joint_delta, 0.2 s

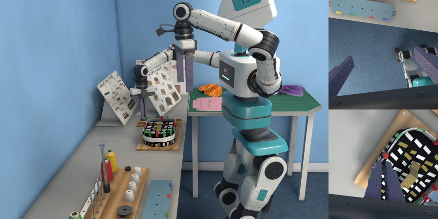R joints 103 36 -111 82 103 -80 122, 535 -226 140, -1 0 -100, -98 -17 1, 7. L joints 150 43 -124 76 -53 111 -153, 430 330 463, 0 0 -100, 0 -100 0, 128. Torso joints 376. Base. Camera 705 1496 790, -15 -93 -34, -98 18 -4

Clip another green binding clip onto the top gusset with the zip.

R487442509464503506617493 L500500500499500500499500 B500500500
